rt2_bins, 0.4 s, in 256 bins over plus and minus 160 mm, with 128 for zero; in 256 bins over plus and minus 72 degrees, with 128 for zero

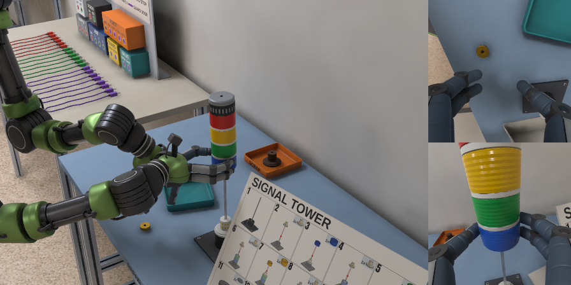R 662 -90 250, 94 35 -7, 35 -94 1, 49, tips 0 -33 145, 12 33 146, -12 33 146. L 499 -26 92, 6 -12 -99, 96 29 3, 50, tips 0 34 145, 12 -33 147, -12 -33 147. Base. Camera 653 -1173 923, -1 87 -50, 100 -1 -3

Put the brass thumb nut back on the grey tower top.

0 128 128 116 128 128 128 185 128 128 128 128 128 128 128 128 128 104 134 106 136 134 109 152 128 128 128 128 128 128 128 128 128 128 128 128
